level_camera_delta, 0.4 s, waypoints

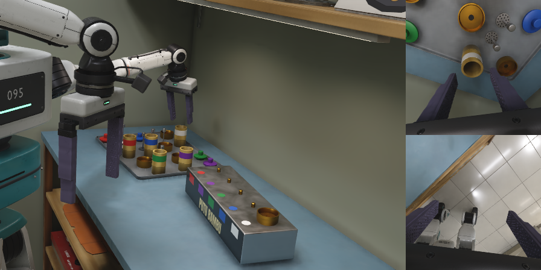R -164 376 879, 0 100 0, -38 0 -92, 128. L -31 524 1898, 14 95 26, -88 0 47, 61. Base. Camera 637, 3 29 96, 100 -9 0

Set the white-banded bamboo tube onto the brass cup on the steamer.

R500500500 L501544501 B500500500
